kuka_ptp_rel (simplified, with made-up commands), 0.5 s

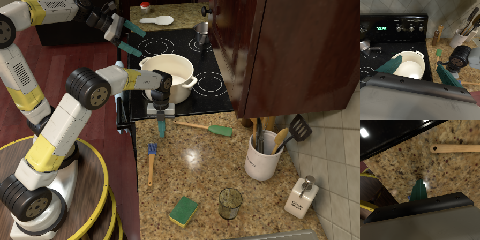R joints -48 49 -4 81 -11 64 145, 508 229 20, -1 -17 -98, 100 -7 0, 0. L joints 41 -16 -15 118 48 49 84, 434 451 332, 80 0 -60, -12 -98 -16, 110. Camera 542 -727 1091, 3 69 -72, 100 -5 0

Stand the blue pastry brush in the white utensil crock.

R: PTP_REL {A1 -0.24, A2 -4.79, A3 -0.22, A4 3.94, A5 -0.08, A6 0.90, A7 -0.74}
R: GRIP(38.6)
